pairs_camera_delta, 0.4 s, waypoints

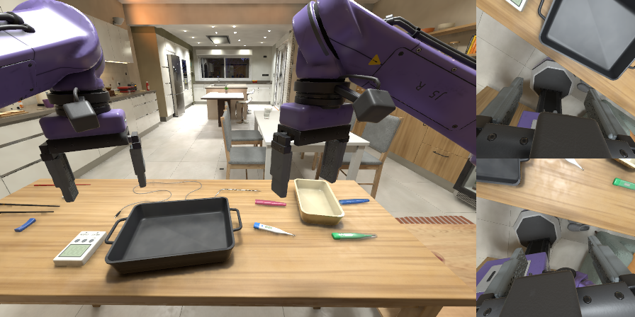R 111 35 317, 0 92 40, 91 -17 38, 94. L -224 45 331, 0 92 40, 91 -17 38, 94. Base. Camera 433, 0 -92 -40

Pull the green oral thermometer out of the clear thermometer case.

R: position x=+1 y=+0 z=-3 rotation rx=+0.2 ry=+0.0 rz=+0.1 | L: position x=+1 y=+0 z=-2 rotation rx=+0.2 ry=+0.0 rz=+0.1 | base forward=+13 left=-1 turn_left=-5.2
